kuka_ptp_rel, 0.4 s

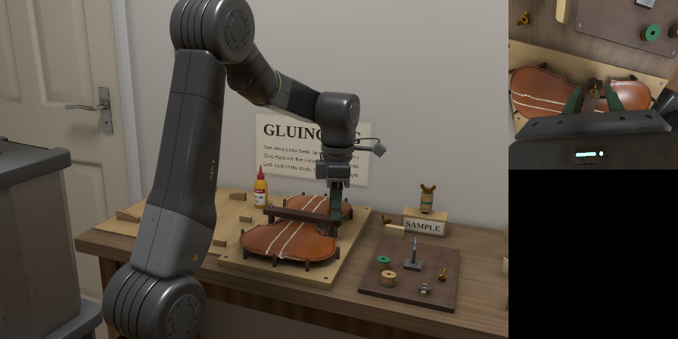R joints 5 28 82 0 69 60, 533 -109 80, 0 0 -100, -90 -43 0, 44. Torso joints 302. Base. Camera -416 -460 507, 82 48 -31, 50 -86 -1

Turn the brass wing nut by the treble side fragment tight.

PTP_REL {A1 0.06, A2 -0.04, A3 0.12, A4 0.13, A5 -0.10, A6 -51.37}
